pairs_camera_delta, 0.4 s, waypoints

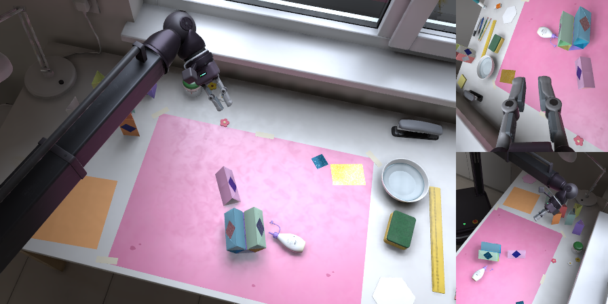R -11 -114 979, 50 83 25, -85 41 35, 13. Camera 1174, 1 -44 -90

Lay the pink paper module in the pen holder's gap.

position x=-2 y=+45 z=+91 rotation rx=+1.0 ry=-0.7 rz=+0.4
